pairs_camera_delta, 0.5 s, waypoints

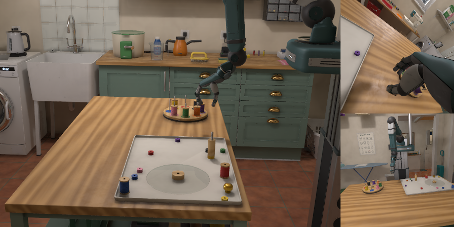R 158 -46 1691, -2 95 31, -90 -16 41, 43, tips 15 18 124, 24 75 126, 6 76 125. Base. Camera 1469, 2 -95 -31

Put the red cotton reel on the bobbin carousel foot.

position x=+14 y=+65 z=-195 rotation rx=+0.2 ry=-28.6 rz=-9.6 grip=+1 thumb thumb_x=+0 thumb_y=-1 thumb_z=+0 index index_x=+0 index_y=+0 index_z=+0 middle middle_x=+0 middle_y=+0 middle_z=+0 | base forward=+0 left=+0 turn_left=+0.0
